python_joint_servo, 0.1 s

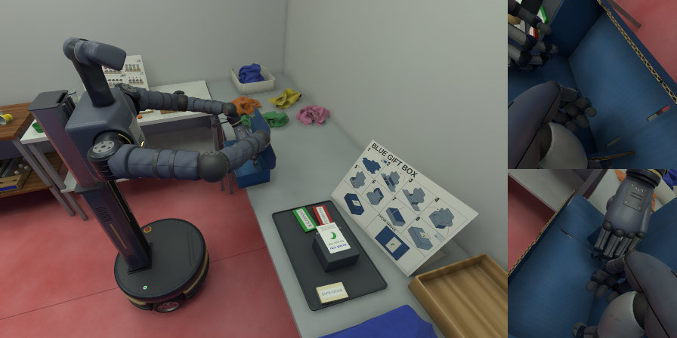R joints 93 27 -108 77 127 -47 -57, 580 -44 96, 4 0 -100, 1 100 0, 41, tips 15 19 124, 21 74 125, 4 74 125, -13 74 122, -27 77 109. L joints 55 37 -60 93 70 -63 -44, 582 120 50, 29 13 -95, -14 99 9, 52, tips 15 -13 124, 21 -83 124, 4 -77 126, -12 -77 122, -28 -80 109. Torso joints 645. Base. Camera 345 -945 867, 19 73 -66, 96 -27 -2
right.servo_j([1.622, 0.476, -1.891, 1.344, 2.214, -0.824, -0.998])
right.gripper.move(0.041)
right.move_thumb(0.015, 0.019, 0.124)
right.move_index(0.021, 0.074, 0.125)
right.move_middle(0.004, 0.074, 0.125)
right.move_ring(-0.013, 0.074, 0.122)
right.move_little(-0.027, 0.077, 0.109)
left.servo_j([0.961, 0.649, -1.045, 1.618, 1.228, -1.096, -0.763])
left.gripper.move(0.052)
left.move_thumb(0.015, -0.013, 0.124)
left.move_index(0.021, -0.083, 0.124)
left.move_middle(0.004, -0.077, 0.126)
left.move_ring(-0.012, -0.077, 0.122)
left.move_little(-0.028, -0.080, 0.109)
torso.move(0.645)
base.move(0.000, 0.000, 0.000)

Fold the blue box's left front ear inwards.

right.servo_j([1.543, 0.435, -1.885, 1.292, 2.201, -0.783, -1.020])
right.gripper.move(0.040)
right.move_thumb(0.016, 0.020, 0.124)
right.move_ring(-0.013, 0.075, 0.122)
left.servo_j([0.987, 0.696, -1.016, 1.722, 1.240, -1.152, -0.676])
left.gripper.move(0.045)
left.move_thumb(0.015, -0.017, 0.124)
left.move_index(0.021, -0.077, 0.125)
left.move_little(-0.027, -0.080, 0.109)
